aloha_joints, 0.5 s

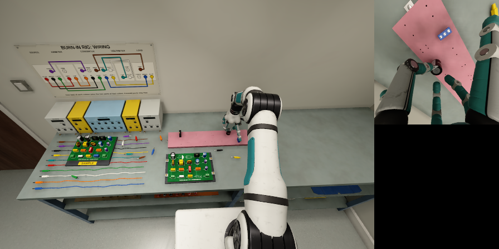R joints 12 64 66 0 50 -102, 717 -134 81, 0 0 -100, 0 100 0, 37, tips 0 -26 147, 112 -37 129, 16 21 147, -16 22 147, -112 -36 130. Torso joints 828. Base. Camera 22 183 922, 66 -3 -75, -4 -100 0
[0.202, 1.113, 1.159, 0.002, 0.865, -1.776, 0.23, 0.000, -0.026, 0.147, 0.112, -0.037, 0.129, 0.016, 0.021, 0.147, -0.016, 0.022, 0.147, -0.112, -0.036, 0.130, 0.828, 0.000, 0.000, 0.000]

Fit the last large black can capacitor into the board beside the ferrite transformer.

[0.203, 1.151, 1.137, 0.002, 0.850, -1.776, 0.23, 0.000, -0.026, 0.147, 0.112, -0.037, 0.130, 0.016, 0.022, 0.147, -0.016, 0.021, 0.147, -0.113, -0.037, 0.129, 0.828, 0.000, 0.000, 0.000]
